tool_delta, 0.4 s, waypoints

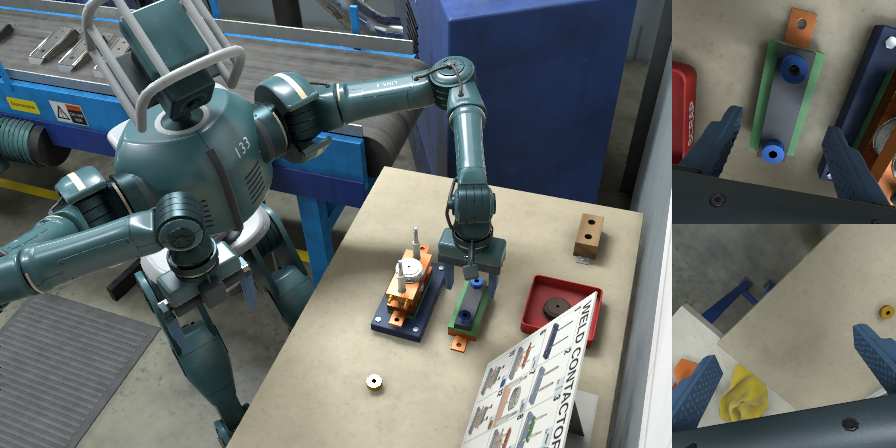R -270 799 644, 0 100 0, 80 0 60, 110. L 142 990 835, 0 100 0, -92 0 39, 68. Base. Camera 1076, -8 69 72, 99 11 0

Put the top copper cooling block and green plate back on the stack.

R500500500 L498500570500500500500 B500500500
